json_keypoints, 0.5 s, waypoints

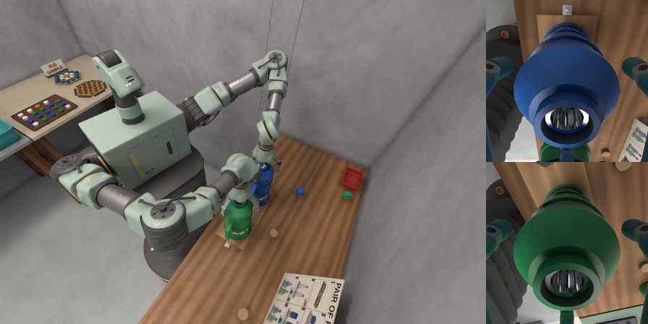R 362 153 242, 0 0 -100, 82 -58 0, 125, tips 0 -70 146, 61 35 147, -61 35 147. L 311 347 244, 1 0 -100, 69 72 1, 125, tips 0 71 146, 61 -35 147, -62 -35 147. Base. Camera 645 -158 1025, -42 47 -78, 71 70 4
{"right": {"points": [361.9, 153.2, 362.5, 303.2, 194.8, 242.2, 421.1, 111.0, 242.7], "thumb": [0.0, -70.2, 146.3], "index": [60.8, 35.3, 146.8], "middle": [-61.1, 35.2, 146.6]}, "left": {"points": [309.7, 346.8, 363.6, 361.0, 399.0, 243.9, 260.3, 294.6, 243.2], "thumb": [0.0, 70.6, 146.4], "index": [60.6, -35.0, 146.8], "middle": [-61.5, -35.3, 146.9]}, "base": [0.0, 0.0, 0.000]}

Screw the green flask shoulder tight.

{"right": {"points": [362.3, 152.8, 363.1, 302.5, 111.5, 243.1, 421.9, 194.5, 243.1], "thumb": [0.0, -70.6, 147.2], "index": [61.5, 34.8, 146.7], "middle": [-61.2, 35.2, 146.5]}, "left": {"points": [310.5, 345.7, 363.3, 282.9, 413.2, 243.5, 338.6, 279.3, 243.0], "thumb": [0.0, 70.9, 146.7], "index": [60.5, -34.9, 146.8], "middle": [-62.4, -35.3, 147.1]}, "base": [-0.3, -0.4, -0.001]}
